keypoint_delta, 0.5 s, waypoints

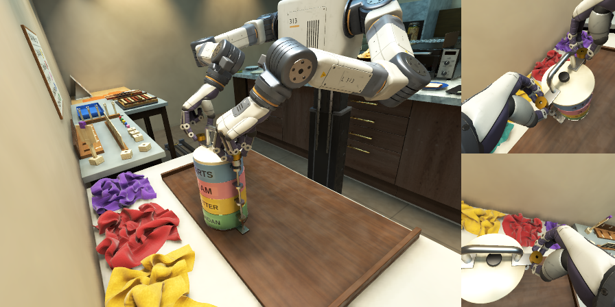R -108 241 637, 3 98 -21, -99 0 -15, 21, tips 11 29 124, 24 65 125, 5 65 125, -10 41 57, -22 41 51. L -12 241 498, -4 98 21, 99 1 15, 21, tips 18 -30 124, 23 -69 126, 6 -63 124, -10 -42 56, -22 -41 51. Base. Camera 488, -4 43 90, 99 10 0

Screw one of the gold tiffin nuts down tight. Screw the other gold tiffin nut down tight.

R487501494520500540531500487t503496500i499502500m501503500r500500504l501499504 L512500511469500512483501462t500503500i500500500m500497500r500500500l501500500 B500500500
